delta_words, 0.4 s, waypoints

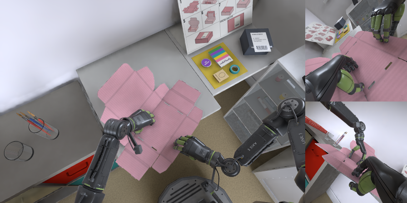R 88 893 153, -54 79 29, -67 -61 42, 21, tips 16 21 123, 21 55 127, 4 59 126, -13 55 123, -28 50 109. L -56 885 243, -3 100 3, -78 0 -62, 50, tips 16 -14 124, 22 -80 125, 4 -79 125, -12 -79 121, -27 -82 109. Base. Camera 903, -2 92 38, 100 2 0

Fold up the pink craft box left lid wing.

R right 16 down 4 tipaway 1 ccw 4 tipleft 1 open 13t499503501i500521497m500514498r500518499l499519500 L left 4 down 10 near 1 tipnear 1 tipleft 1 close 1t497499500i499501501m500499500r499499500l500500500 B500500500
